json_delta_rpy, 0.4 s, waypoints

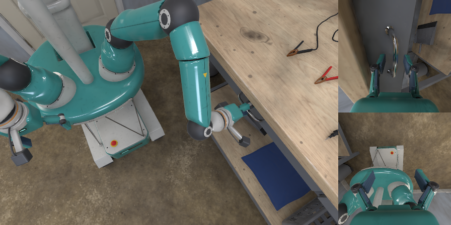R 345 -122 142, 0 0 -100, 0 -100 0, 96. L 522 472 50, 0 93 -38, 0 -38 -93, 46. Camera 631 105 626, -36 18 -92, 47 88 -1

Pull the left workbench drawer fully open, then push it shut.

{"right": {"position": {"x": -0.1, "y": -0.1, "z": 0.1}}, "left": {"position": {"x": 0.4, "y": -68.3, "z": 27.6}, "grip": 0.90}}
